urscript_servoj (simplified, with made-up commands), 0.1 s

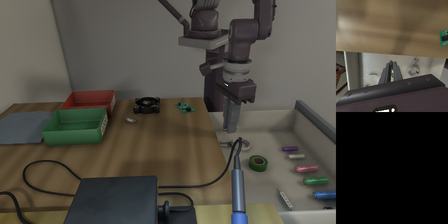R joints -51 56 -5 105 12 20 72, 407 259 809, 0 0 -100, -56 -83 0, 10. Camera 951 466 1163, -69 -54 -48, -60 80 -3
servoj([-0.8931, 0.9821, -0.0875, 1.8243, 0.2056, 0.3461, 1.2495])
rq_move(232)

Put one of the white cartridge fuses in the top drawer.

servoj([-0.9496, 1.0885, -0.0690, 1.7948, 0.2415, 0.2661, 1.2828])
rq_move(254)
